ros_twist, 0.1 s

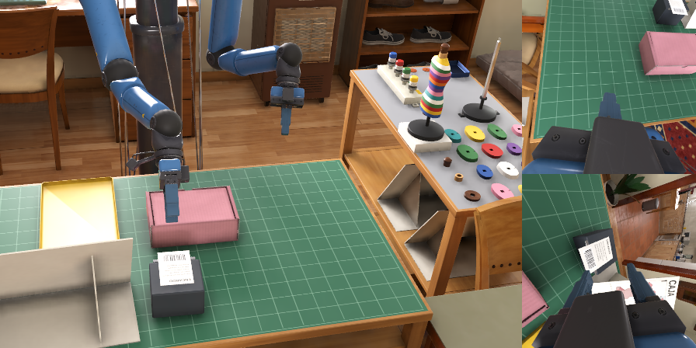R 783 -75 175, 76 -5 -64, 64 -4 77, 64. L 439 298 166, 65 -18 -74, -26 -97 0, 0. Base. Camera 2059 -242 1190, -79 23 -57, 24 97 6

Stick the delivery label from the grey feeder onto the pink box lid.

right_twist: {linear: {x: -0.001, y: 0.000, z: -0.089}, angular: {x: 0.00, y: 0.00, z: 0.00}}
right_gripper: {position: 0.064}
left_twist: {linear: {x: 0.001, y: 0.001, z: -0.083}, angular: {x: 0.00, y: 0.00, z: 0.00}}
left_gripper: {position: 0.000}
cmd_vel: {linear: {x: 0.000, y: 0.000}, angular: {z: 0.00}}
